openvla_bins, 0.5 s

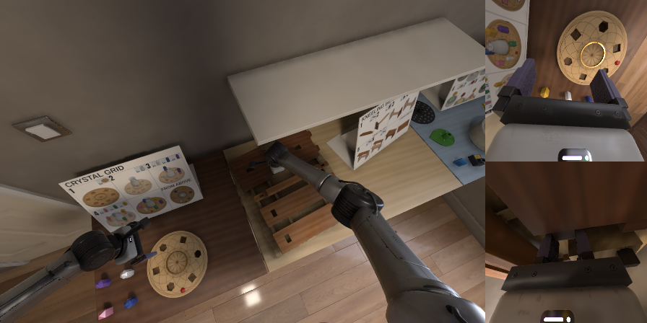R 150 31 909, 11 36 93, -32 -87 37, 30. L -328 267 646, 30 24 92, 45 82 -36, 94. Base. Head -5 66. Camera 891, 0 -41 -91

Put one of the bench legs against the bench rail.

108 117 77 134 109 131 75 128 128 128 128 128 128 255 128 128 128 128 128
